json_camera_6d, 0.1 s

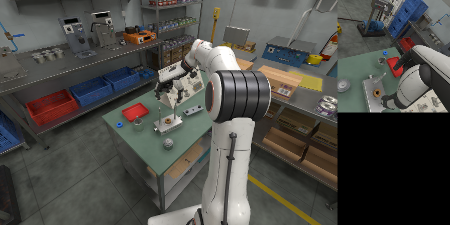R -2 -77 811, -2 74 67, -98 -16 15, 60, tips 21 10 176, 21 121 178, 9 62 105, -14 57 94, -30 55 85. Base. Head -13 42. Camera 744, 0 -74 -67
{"arm": {"position": [-0.002, -0.077, 0.811], "rotation": [-0.214, 0.649, -0.730, -0.977, -0.158, 0.146], "gripper": 0.060, "thumb": [0.021, 0.010, 0.176], "index": [0.021, 0.121, 0.178], "middle": [0.009, 0.062, 0.105], "ring": [-0.014, 0.057, 0.094], "little": [-0.030, 0.055, 0.085]}, "base": [0.000, 0.000, 0.000], "head": [-0.221, 0.737]}

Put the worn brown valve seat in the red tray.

{"arm": {"position": [-0.003, -0.074, 0.841], "rotation": [-0.215, 0.653, -0.726, -0.976, -0.160, 0.146], "gripper": 0.054, "thumb": [0.021, 0.014, 0.176], "index": [0.021, 0.117, 0.178], "middle": [0.008, 0.062, 0.105], "ring": [-0.015, 0.057, 0.094], "little": [-0.030, 0.056, 0.085]}, "base": [0.000, 0.000, 0.000], "head": [-0.223, 0.736]}
